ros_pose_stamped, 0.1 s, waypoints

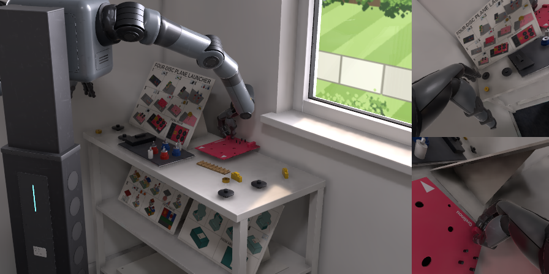R 617 -377 38, 19 -10 -98, 47 88 0, 18, tips 17 30 124, 25 64 125, 6 63 125, -13 40 67. L 419 180 194, 0 0 -100, -94 34 0, 96, tips 17 13 122, 29 -106 123, 6 -107 125, -18 -107 121. Base. Camera -1542 -1036 849, 89 31 -34, 33 -94 0
right_pose: {position: {x: 0.6170, y: -0.3772, z: 0.0375}, orientation: {x: 0.241, y: 0.965, z: -0.026, w: 0.104}}
right_gripper: {position: 0.0175}
right_thumb: {thumb_x: 0.0170, thumb_y: 0.0296, thumb_z: 0.1237}
right_index: {index_x: 0.0251, index_y: 0.0644, index_z: 0.1245}
right_middle: {middle_x: 0.0056, middle_y: 0.0629, middle_z: 0.1247}
right_ring: {ring_x: -0.0131, ring_y: 0.0405, ring_z: 0.0665}
left_pose: {position: {x: 0.4190, y: 0.1797, z: 0.1939}, orientation: {x: 0.574, y: -0.819, z: -0.001, w: 0.002}}
left_gripper: {position: 0.0960}
left_thumb: {thumb_x: 0.0169, thumb_y: 0.0127, thumb_z: 0.1219}
left_index: {index_x: 0.0291, index_y: -0.1060, index_z: 0.1235}
left_middle: {middle_x: 0.0056, middle_y: -0.1070, middle_z: 0.1246}
left_ring: {ring_x: -0.0180, ring_y: -0.1070, ring_z: 0.1210}
base: {forward: 0.0000, left: 0.0000, turn_left: 0.000}

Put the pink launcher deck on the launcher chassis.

right_pose: {position: {x: 0.6169, y: -0.3774, z: 0.0374}, orientation: {x: 0.241, y: 0.964, z: -0.026, w: 0.107}}
right_gripper: {position: 0.0113}
right_thumb: {thumb_x: 0.0170, thumb_y: 0.0336, thumb_z: 0.1239}
right_index: {index_x: 0.0252, index_y: 0.0607, index_z: 0.1246}
right_middle: {middle_x: 0.0056, middle_y: 0.0590, middle_z: 0.1248}
right_ring: {ring_x: -0.0133, ring_y: 0.0403, ring_z: 0.0657}
left_pose: {position: {x: 0.4193, y: 0.1798, z: 0.1947}, orientation: {x: 0.574, y: -0.819, z: -0.001, w: 0.002}}
left_thumb: {thumb_x: 0.0168, thumb_y: 0.0126, thumb_z: 0.1220}
left_middle: {middle_x: 0.0056, middle_y: -0.1069, middle_z: 0.1246}
base: {forward: 0.0001, left: -0.0001, turn_left: 0.001}
